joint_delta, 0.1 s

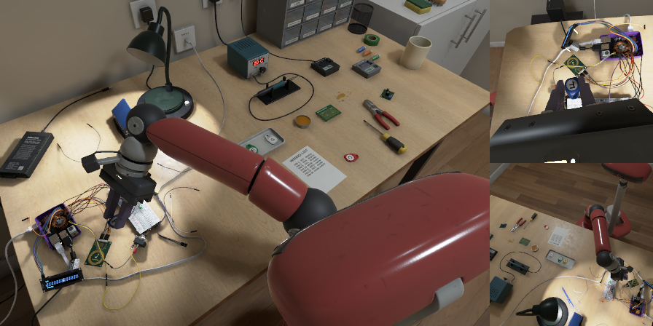R joints -72 33 0 51 36 87 105, 121 619 86, -51 31 -80, 52 86 0, 27. Torso joints 194. Camera -178 313 693, 63 7 -77, 15 -99 3

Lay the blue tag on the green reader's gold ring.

R482528507481498486501473
